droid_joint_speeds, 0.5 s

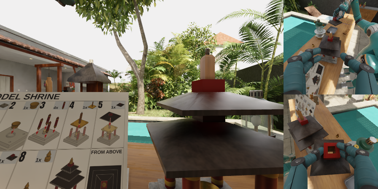R joints -11 74 69 114 -68 94 -111, 312 -455 1196, 64 40 -66, 61 -78 11, 32, tips 0 -24 145, 12 23 146, -12 26 146. L joints 84 53 -24 100 -59 80 -111, 401 25 1280, -8 -85 -53, -100 9 0, 50, tips 0 34 145, 12 -33 147, -12 -33 147. Torso joints 480. Base. Head -18 0. Camera 194 -28 1108, 95 -31 0, -31 -95 0

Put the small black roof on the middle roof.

[0.28, 0.57, -0.55, -0.06, 0.51, -0.41, -0.17, 0.87, 0.000, -0.002, 0.000, 0.000, 0.000, 0.000, 0.000, 0.002, 0.001, -0.01, 0.00, 0.00, 0.00, 0.00, 0.00, -0.01, 0.60, 0.000, 0.000, 0.000, 0.000, 0.000, 0.000, 0.000, 0.000, 0.000, 0.002, 0.000, 0.000, 0.000, 0.00, 0.00]
